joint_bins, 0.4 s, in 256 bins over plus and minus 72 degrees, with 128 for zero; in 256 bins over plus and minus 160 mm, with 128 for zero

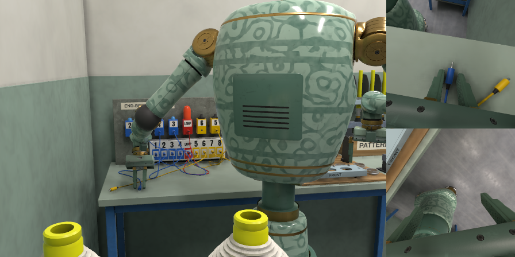R joints 36 50 -57 115 89 -110 90, 363 -242 133, 0 0 -100, 0 -100 0, 110. L joints -21 38 29 71 89 -128 -141, 68 565 16, -46 -26 -85, -49 87 0, 24. Torso joints 415. Base. Camera -1039 -239 470, 88 45 -17, 45 -89 -1

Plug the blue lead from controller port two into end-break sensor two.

128 128 128 128 128 128 128 255 128 128 128 128 128 128 128 0 128 128 128 128
